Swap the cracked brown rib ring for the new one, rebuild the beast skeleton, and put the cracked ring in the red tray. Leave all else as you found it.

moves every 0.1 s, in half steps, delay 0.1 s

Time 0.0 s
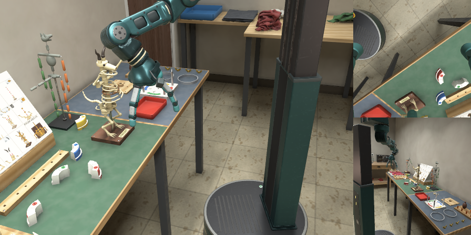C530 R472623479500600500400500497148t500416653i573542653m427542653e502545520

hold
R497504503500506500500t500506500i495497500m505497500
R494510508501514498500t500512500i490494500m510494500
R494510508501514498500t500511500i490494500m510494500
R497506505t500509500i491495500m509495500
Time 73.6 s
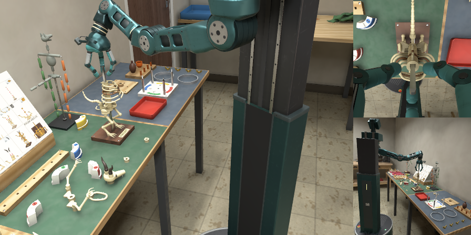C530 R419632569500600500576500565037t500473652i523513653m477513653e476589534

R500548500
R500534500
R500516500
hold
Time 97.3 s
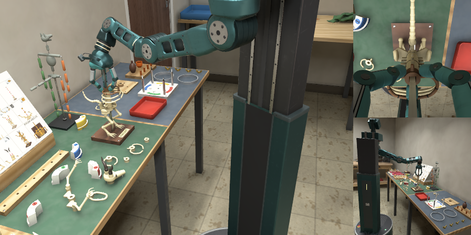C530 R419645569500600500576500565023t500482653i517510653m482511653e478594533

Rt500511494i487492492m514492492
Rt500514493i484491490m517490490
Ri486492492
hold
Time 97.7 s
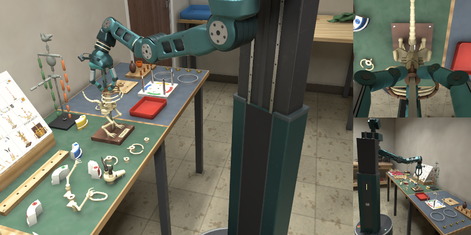C530 R419645569500600500576500565018t500484651i514508651m483510652e478594533

Rt500510496
hold
hold
R502488499
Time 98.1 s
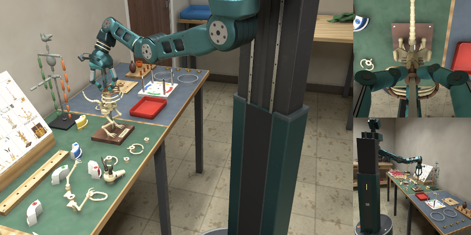C530 R419645569500600500576500565018t500484651i514508651m483510652e478594533

R502472499
R502454499
R502442499
R502436499
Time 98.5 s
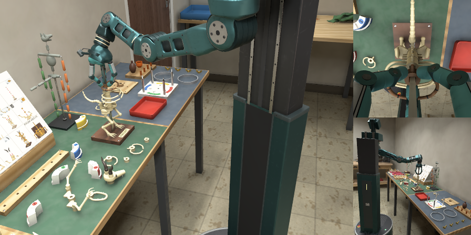C530 R419637569500600500576500565018t500484651i514508651m483510652e477592533

R502434499
R502434499
R502434499t500512494i485492492m518490490
R502436499t500511495i487493493m517491491
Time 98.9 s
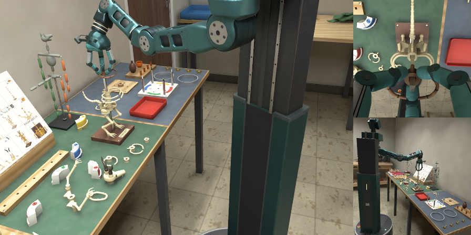C530 R419623569500600500576500565018t500484651i514508651m483510652e476586535

R506438500500502500500i487493493
R532454512500512500500t500511494i485493492m518490490
R562482523498524501500t500510495i487493493m517490491
R577528525498530501500t500511494i485493492m518490489
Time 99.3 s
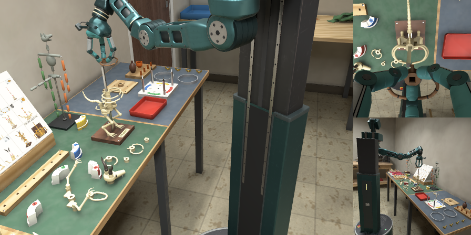C530 R425614571499600500581500558018t500484651i514508651m483510652e479586537

R577566525498532501500i485493492
R570592521500532500500t500513493i483492491m521489488
R562598516500530500500t500510495i487494493m517491491
R557602514499528498500i487494493
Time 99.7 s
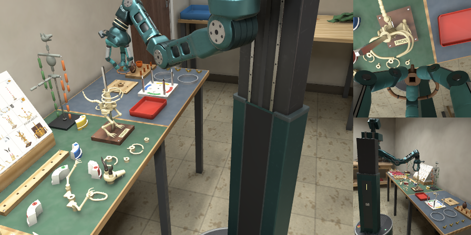C530 R442633576499600499593501536018t500484651i514508651m483510652e490606536

R556602514499526498500i486494493
R554606515500526500500i486494493
R549606514500526500500i486494493m517491491
R542608511500526500500i486494493m517491491
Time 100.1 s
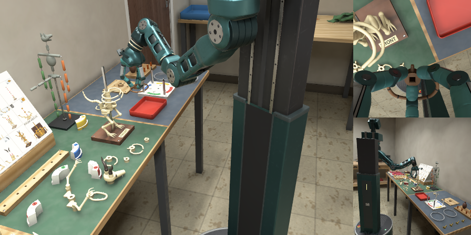C530 R452656579499600499598501517018t500484651i514508651m483510652e500620530

R535610507502526499500i486494493m517491491
R524614504502526499500t500511495i485493493m518490490
R515616502502524499500t500513494i483492491m521489488
R506610500501520498500t500515492i481491489m523488486
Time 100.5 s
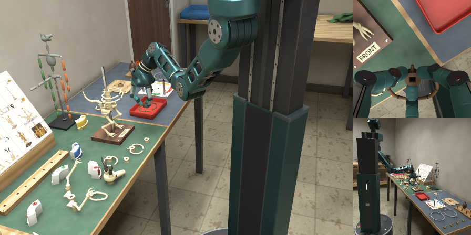C530 R457677580499600499600501501018t500484651i514508651m483510652e506628523

R500600500501516498500t500516491i480490487m524487485
R498574499502510499500i480490488
R498546499i480491488m524487485
R500520500t500515492i480491488m524487485
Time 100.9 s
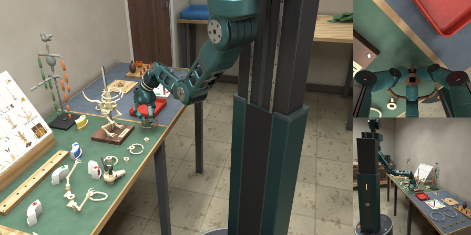C530 R457693580501600500600499493017t500485651i514508651m483510652e506630521

R500506500t500510495i486495493m518491490
Ri486495493m517491490
Ri486495493
R500500500500502500500i486495493m517491491
R500508500501502502500i486495493m518491491
